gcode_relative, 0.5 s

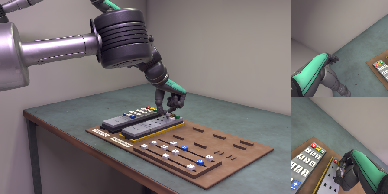R 695 -135 47, 0 1 -100, 100 -3 0, 3, tips 18 33 107, 19 57 109, 6 45 64, -10 43 57, -22 41 52. L 701 126 280, 0 0 -100, -100 0 0, 96, tips 15 12 123, 21 -106 124, 4 -106 125, -13 -107 122, -28 -104 102. Base. Camera -55 -800 378, 67 69 -26, 71 -70 -1

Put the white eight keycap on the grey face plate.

T1 G91 G1 X0.7 Y0.1 Z-5.3 A0.0 B0.0 C0.0 S0.4
